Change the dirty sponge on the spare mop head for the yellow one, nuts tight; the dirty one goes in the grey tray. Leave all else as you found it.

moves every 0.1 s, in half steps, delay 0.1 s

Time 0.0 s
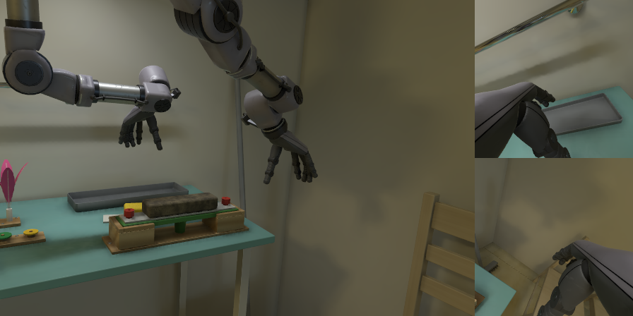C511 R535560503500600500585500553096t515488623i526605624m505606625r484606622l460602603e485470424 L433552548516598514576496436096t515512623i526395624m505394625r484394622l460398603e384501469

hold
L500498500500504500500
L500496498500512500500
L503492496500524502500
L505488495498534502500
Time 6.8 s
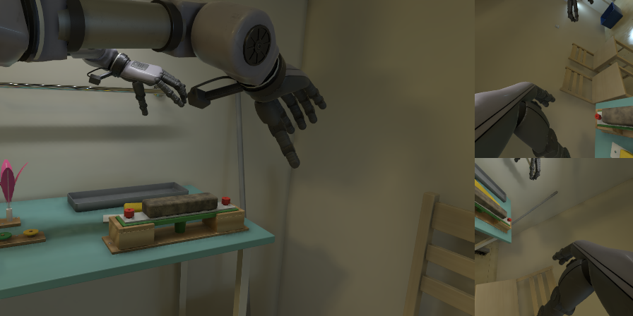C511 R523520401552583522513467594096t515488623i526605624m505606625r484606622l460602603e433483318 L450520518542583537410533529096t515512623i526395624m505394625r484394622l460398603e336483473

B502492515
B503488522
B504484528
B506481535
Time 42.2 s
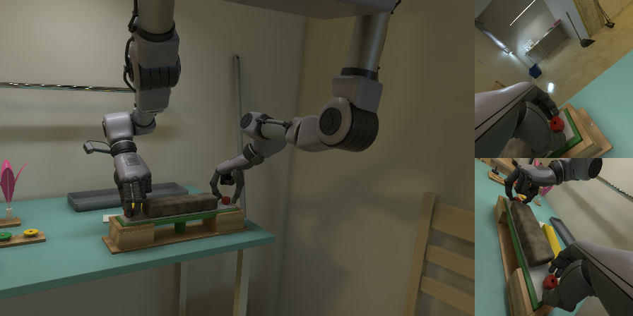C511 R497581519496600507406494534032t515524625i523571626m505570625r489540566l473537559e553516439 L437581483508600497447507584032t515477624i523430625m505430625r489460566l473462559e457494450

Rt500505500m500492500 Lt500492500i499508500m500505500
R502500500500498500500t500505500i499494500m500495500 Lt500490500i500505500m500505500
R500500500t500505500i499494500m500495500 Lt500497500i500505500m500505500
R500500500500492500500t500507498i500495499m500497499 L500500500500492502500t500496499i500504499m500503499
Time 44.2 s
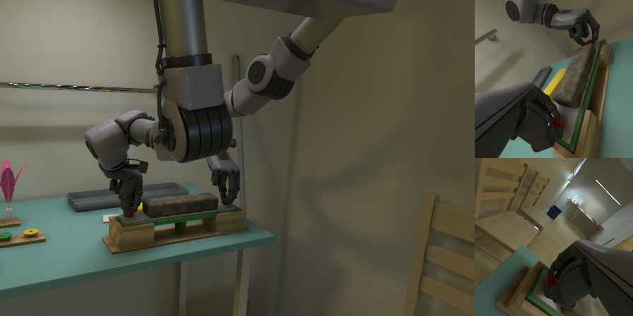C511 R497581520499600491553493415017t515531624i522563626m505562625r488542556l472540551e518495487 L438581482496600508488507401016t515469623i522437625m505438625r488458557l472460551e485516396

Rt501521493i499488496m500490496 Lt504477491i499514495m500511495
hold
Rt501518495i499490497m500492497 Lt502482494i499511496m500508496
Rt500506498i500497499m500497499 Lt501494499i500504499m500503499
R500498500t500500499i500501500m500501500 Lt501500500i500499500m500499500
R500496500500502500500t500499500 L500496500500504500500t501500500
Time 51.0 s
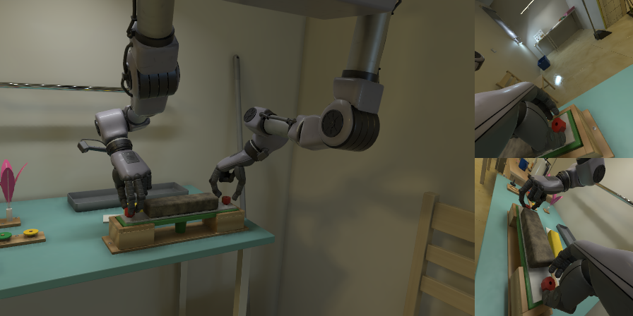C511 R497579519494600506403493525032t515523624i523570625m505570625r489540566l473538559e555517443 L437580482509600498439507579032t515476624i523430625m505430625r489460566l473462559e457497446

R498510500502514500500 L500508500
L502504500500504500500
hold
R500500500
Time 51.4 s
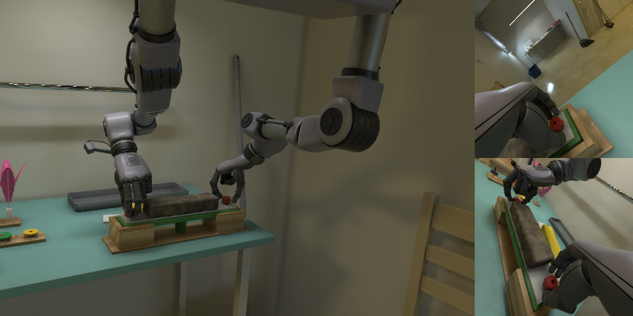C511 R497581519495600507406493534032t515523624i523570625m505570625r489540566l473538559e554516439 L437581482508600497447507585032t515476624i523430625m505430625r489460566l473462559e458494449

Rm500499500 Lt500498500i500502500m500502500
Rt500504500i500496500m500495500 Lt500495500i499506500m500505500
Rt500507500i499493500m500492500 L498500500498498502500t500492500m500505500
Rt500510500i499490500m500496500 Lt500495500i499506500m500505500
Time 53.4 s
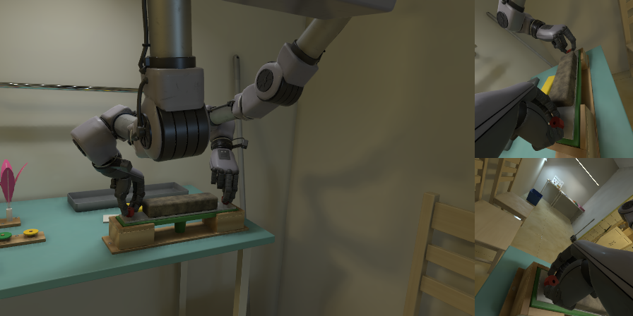C511 R497581520497600492536493407016t516531623i522562625m505563625r488541557l472540551e524499486 L438581482498600507470506405017t515469624i522437625m505437625r488459557l472460551e476517398

R496500499500476498500 L500500500502478502500r500499499
R496500499 Lt505472489i499515495
Lt505471488m500514493
Rt502528489i499487495m500485493 Lt504477492i499512496m500511495
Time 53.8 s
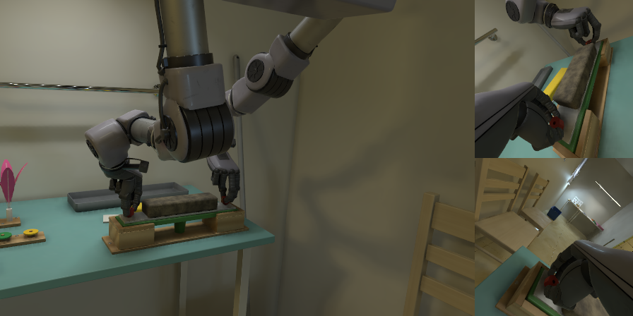C511 R497581520500600491553493416016t515531623i522562625m505563625r488542556l472540550e518494487 L438581482495600507488507401017t515469624i522437625m505437625r488457556l472460551e485516396

Rt500510497i500496499m500495498 Lt501492498i500504499m500504499
R498498500502502500500t500499500i500501500m500501500 L500498502500502500500t500501500i500499500m500499500
R498496500502504500500 L500496500500504500500
R500492500500510500500 L500494500500510500500i500499500m500499500
R500488500500536500500t500500499i500500499m500501500 L498488500500536500500t500500499i500499500m500499500
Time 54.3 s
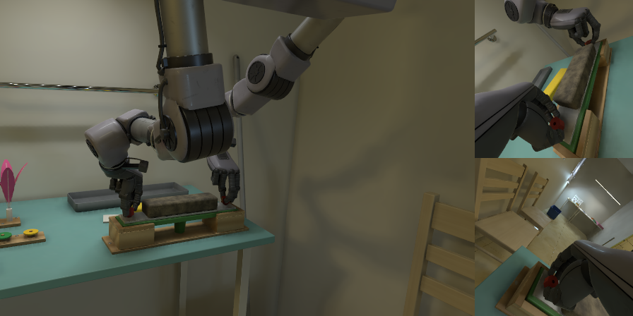C511 R497581520499600492552493415021t516528624i522564625m505565625r488542556l472540550e518496486 L438581482495600507487507401021t515472625i522436626m505436626r488457556l472460551e485516396

R500486500500566500500t500498500i500502500m500503500 L498486500498566500500t500502500i500497500m500497500
R502488500500590502500t500495500i501506500m500506500r500499503l500499503 L498488502498590500500t500506500i501494500m500494500r500501503l500501502
R504492501500606502500m500504500r500499505l501498505 L498492502500606500500t500505500m500495500r500501505l501502505
R504498499500614502500t500497501r500499505l501498506 L496496499500614498500t500503500i500497500r500501505l501502506
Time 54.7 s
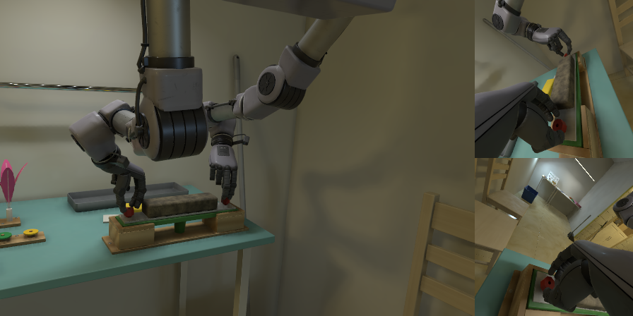C511 R497578520496600493511494401026t515526624i522566625m505568625r488542556l472540551e527502483 L438579482498600508446506416027t515474624i522433626m505432626r488458556l472460551e473517399

R503500496500616502500r500499506l500499505 L496498499498616498500r500501506l500501505
R501500496500614502500r500499505l500499504 L496500499498614498500r500501505l500500504
R503500496500616502500r500499504 L500500502498614498500t500499500r500501504
R500502498500616502500 L500500502496614499500
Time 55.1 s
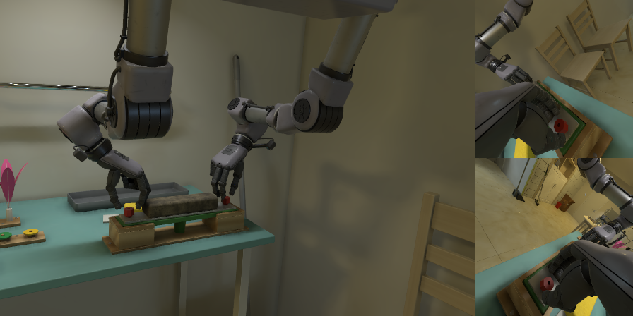C511 R497578520493600499432495427032t515523625i523570625m505570625r489540564l473538558e548514470 L437578482505600507401506485032t515477624i523430626m505430626r489459564l473462558e458512419

R500504498500616502500 L500500502498614502500
R498508498502608502500 L500504502498610500500
R498512498504594503500 L500510500496596499500
R498514500504566501500 L500510502498568502500
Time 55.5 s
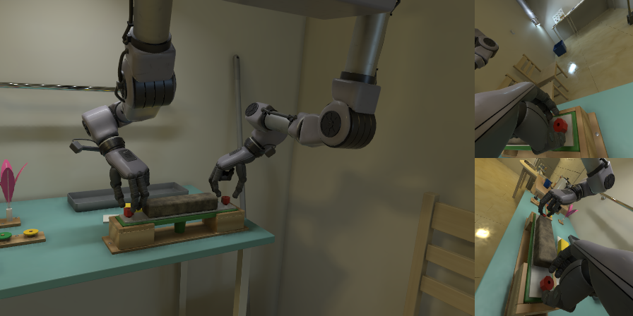C511 R497578519494600504400494501032t515523625i523570625m505570625r489540566l473537559e556517448 L437579482509600500422507562032t515476624i523430626m505429626r489460566l473462559e457500442

R500514500502538500500 L502512500500538502500
L502508500500516502500
L500502500
hold
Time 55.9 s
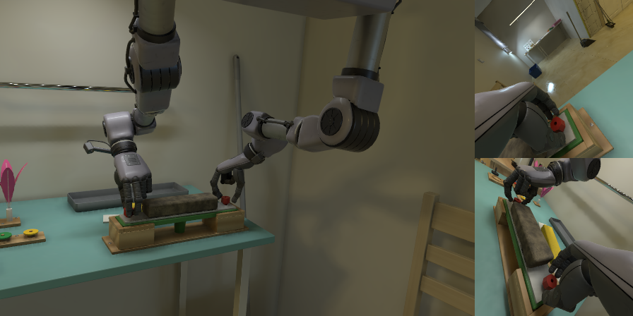C511 R497581519495600507406493534032t515523625i523570625m505570625r489540566l473537559e554516439 L437581482508600497447507584032t515476624i523430626m505429626r489460566l473462559e458494450

hold
hold
R500502500
Rt500504500i500498501m500496500 Lt500497500i500504500m500504500
Rt500508500i499495501m500495500 Lt500493500i499506500m500508500
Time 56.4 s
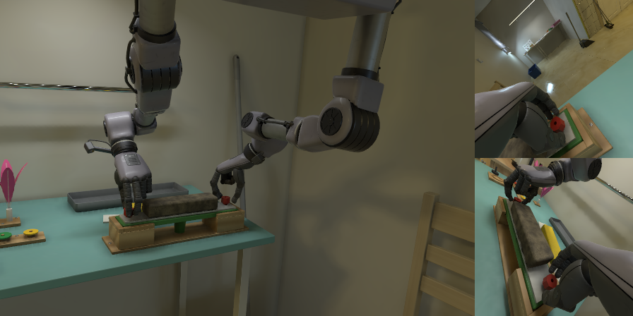C511 R497581519495600507406493534032t515523625i523570625m505570625r489540566l473537559e554516438 L437581482508600497447507585032t515476624i523430626m505429626r489460566l473462559e458494449

R500500500t500506500i499492500m500495500 L500500500500498500500t500490500i499506500m500506500
Rt500505500m500495500 Lt500496500i499506500m500506500
Rt499500500i500498500m500495500 Lt501494498i500505498m500504498
Rt500509497i500495498m500497498 L500500500500498500500t503479493i499512496m500511495r500500498l500500498
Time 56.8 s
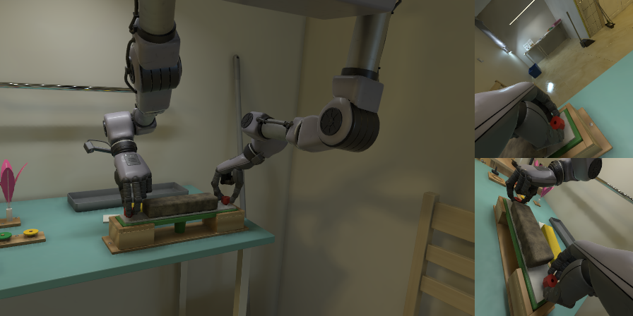C511 R497581519495600508406493533021t515529625i522565626m505564626r489540566l473537559e554516439 L437581482508600497446507584020t514471625i522435626m505436626r489460566l473462559e458494449

R500502500500474500500t502524491i499487496m500491495r500501498l500501498 L500500500500474500500t505465484i499518493m500516491r500500497
R502502500500432500500t504531488i499484495m500488494r500500497l500500497 L498500500500434500500t505461481i498520492m500518491l500500497
R502500502500402500500t504529489i499485495r500500497 L498500500500404500500t505461481i498522492m500519491r500500497
R500500502498392500500t504531487i499483494m500486494r500500497l500500498 L500500498500392498500r500500497l500500498
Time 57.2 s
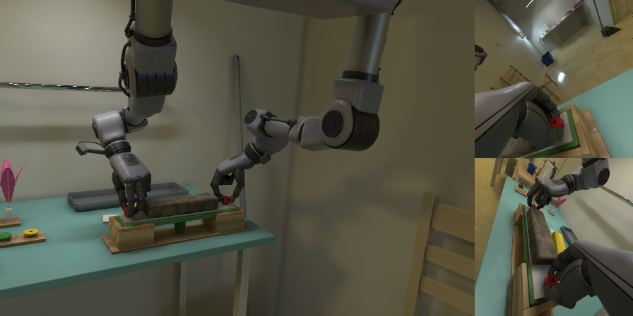C511 R497581519494600506400493501017t515531624i522564625m505563625r489540563l473538557e556517445 L437581483508600499422507562017t514469624i522436625m505438625r489460563l473462557e456497446

R500500502498390500500t504535483i498481492m500484492r500500497l500500498 L503500496502392498500i498522491l500500498
R500500502498388500500t505538480i498479491m500482491r500500497l500500498 L503500496502390500500t506463482i498521492m500518491r500499497l500500498
R500500502498390500500t505538481i498479492r500501497l500500498 L502500498502392500500t506466484i498519493m500517492l500499498
R500500502498388500500r500501497l500501498 L502500498502388498500t506468486i499517494m500515493r500499497l500499498
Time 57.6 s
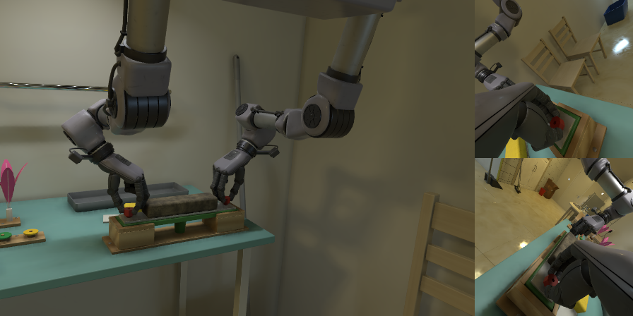C511 R497581520492600500431494428016t515532624i522564625m505563625r489540560l473538554e550515468 L437581482505600505401506486016t514469624i522437625m505438625r488459559l473462554e457510424

R498500500498390498500l500501498 L504502499502390498500t505470487m500514493r500499498l500499498
R498500500500388498500t505536482m500483492r500501498l500501498 L504502499502390500500t505472488i499516494r500499498l500499498
R498500500500390498500t505534483i498480492 L504502501500392500500t504472489m500513494r500499499
R498500500500388498500t505533485i498481493m500484493r500501499l500501499 L504502501500388500500t504473489r500499499l500499499
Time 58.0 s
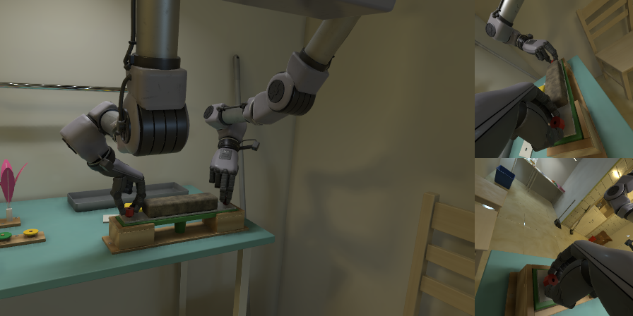C511 R497581520494600493506494400016t515532624i522564625m505563625r488542557l473539552e531504483 L437581482500600508442506419017t514469624i522437625m505438625r488458556l472461552e468517402

R498500500498412498500 L504500501502414502500t505471488
R500500498500454498500t504532485m500485493r500501499l500501499 L502500500504456503500m500513494
Ri499482493 L500500500502488502500t505469487i499517494m500514494
R500500498t503529488i499483494m500487494 Lt505468486m500515493
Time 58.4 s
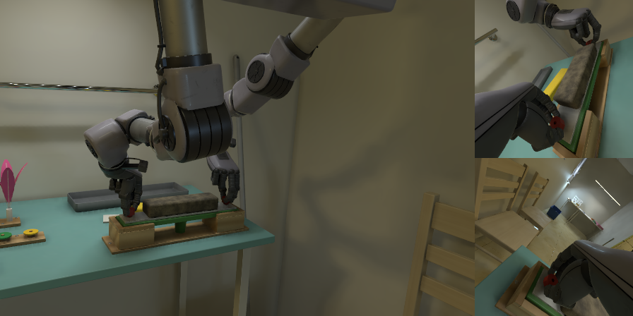C511 R497581520499600492553493415017t516532624i522564625m505562625r488543556l472540551e518495487 L437581482496600508488507401017t515469624i522437625m505438625r488457556l472460551e485516396

Rt503530487 L500500500i499518493
Rt502516495i499491497m500493497 Lt502483495i499509497m500508497
Rt500501500i500500501m500499500 Lt500501500i500501500m500501500
R500498498500502500500t500499500i500501500m500501500 L500498500500502500500i500499500m500499500
R500494500500504500500 L500496500500504500500
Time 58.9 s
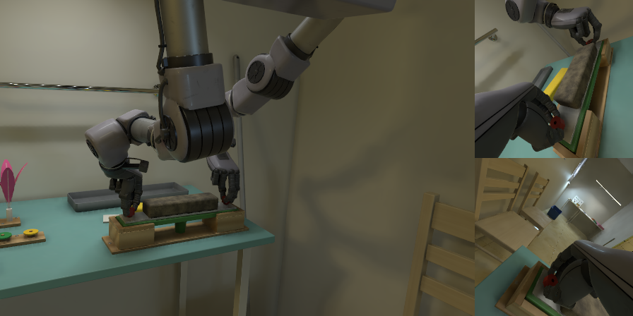C511 R497581520499600492553493415020t516530624i522565626m505563625r488543555l472540551e518495486 L437581482496600507488507401020t515471624i522436626m505438626r488457556l472460551e485516396

R500490500500522500500t500500499i500501499m500501499 L500492500500522500500t500500499i500499500m500499500
R500486500500552500500m500501500 L498486500500552500500i500499500m500499500
R502488500500582500500t500497499i500505500m500505500r500500501l500500501 L498484500500580500500t500504500i500496500m500495500r500500501
R502492498500600500500t500494500i501506500m500506500r500498505l500499504 L498490500498600500500t500506501i501495500m500494500r500502505l500501504
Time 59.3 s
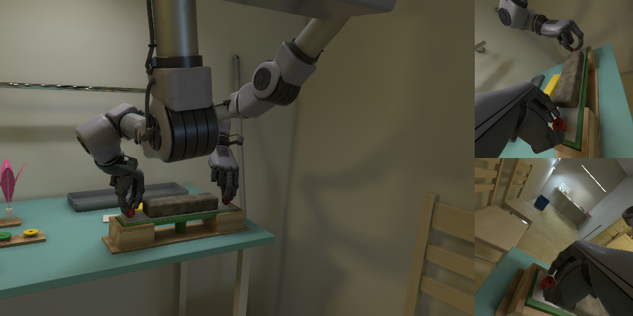C511 R497579520497600493529494404022t515528624i522566625m505565625r488543555l472540551e522499485 L437579482497600508463507407022t515472624i522434626m505436626r488457556l472460551e480517397

R504494499500612502500t500495500i500504500m500504500r500499505l501498505 L498494500498612500500t500504501r500503506l501503505
R502498498500614502500t500497501i500501500r500499505l501498506 L496496501498614498500r500502507l501502506
R502500498500616502500i500499500r500499505 L498500502498616498500r500501505l500501504
R498500498500618502500r500499505l500500503 L498500502498616498500r500500504l500500503
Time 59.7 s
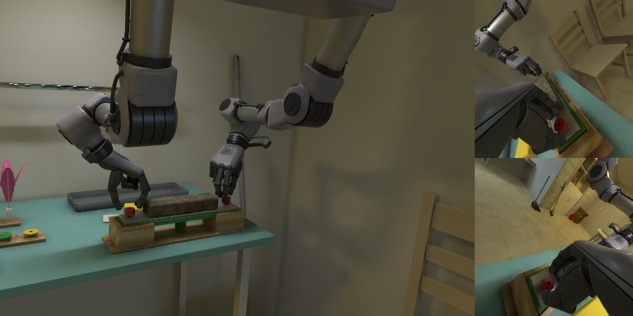C511 R497578520493600498449495414033t515523624i523571625m505570625r488542561l473538557e540510476 L437578482503600507407506464032t515477625i523429626m505430626r489460563l473462557e462515410

R499500496499616504500t500501500r500499504l500500502 L500500502498614498500l500500502
R499502496499614504500 L500500502498612500500
R498506498502612502500 L500502502498612500500
R498510498502606500500 L502506502498608500500
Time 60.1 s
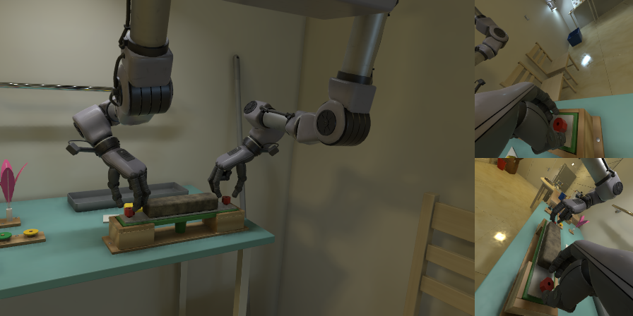C511 R497578519493600503402494482032t515523624i523570625m505570625r489540566l473538559e556517457 L437578483508600502411507545032t515477625i523429626m505430626r489460566l473462559e456505434

R498510498502582502500 L502510500498584502500
R498512500504552503500 L502512500498552502500
R500512502504524501500 L502512500498524502500
R498506502502508498500 L498506500500508502500
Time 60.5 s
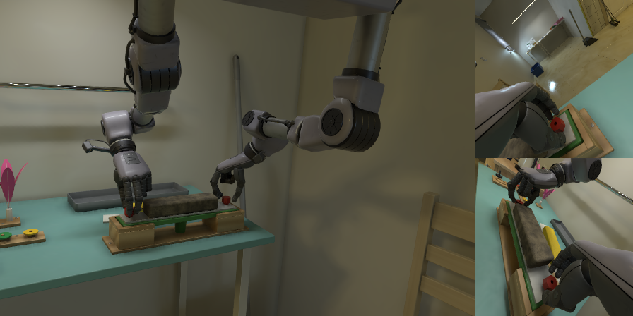C511 R497580519495600507406493533032t515523624i523570625m505570625r489540566l473538559e554516439 L437581482509600497446508584032t515477625i523429626m505430626r489460566l473462559e457495449

R500502500 L500500500
R500502498500500500500
hold
hold
